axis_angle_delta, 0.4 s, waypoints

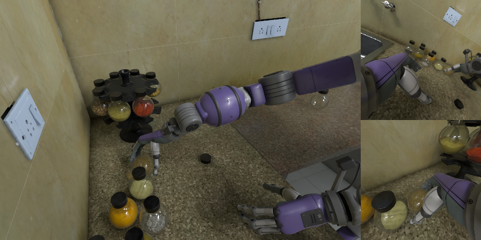R 718 -420 42, 41 29 -86, 57 -82 0, 90, tips 15 -6 124, 21 99 125, 4 99 126, -12 100 122. L 487 -158 97, 26 -82 -50, -95 -30 0, 86, tips 15 4 124, 21 -97 126, 4 -98 125, -12 -98 122. Camera 743 64 534, -26 -78 -56, -94 34 -4

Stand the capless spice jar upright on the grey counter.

right position: 0.3 0.0 -0.1; rotation: -0.05 0.05 1.00 0.5; gripper: 8.1; thumb: 0.0 0.6 0.0; index: 0.0 -0.5 0.0; middle: 0.0 -0.4 0.0; ring: -0.1 -0.4 0.0
left position: 0.0 0.0 0.0; gripper: 8.6; thumb: 0.0 0.0 0.0; index: 0.0 0.0 -0.1; middle: 0.0 0.0 0.0; ring: 0.0 0.0 0.0
